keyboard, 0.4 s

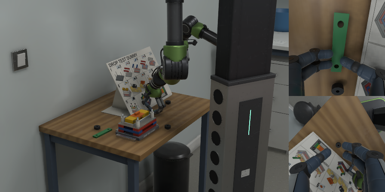R 193 637 2275, -1 100 0, 38 0 -92, 22, tips 0 -20 146, 12 19 146, -12 19 147. L 44 842 2109, 0 100 0, -80 0 60, 12, tips 0 14 129, 12 -15 131, -12 -15 131. Base. Camera 848, 0 34 94, 100 0 0

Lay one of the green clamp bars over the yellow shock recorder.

L> d1 r21 s3 q2 x12 index 0 1 1 middle 0 2 0
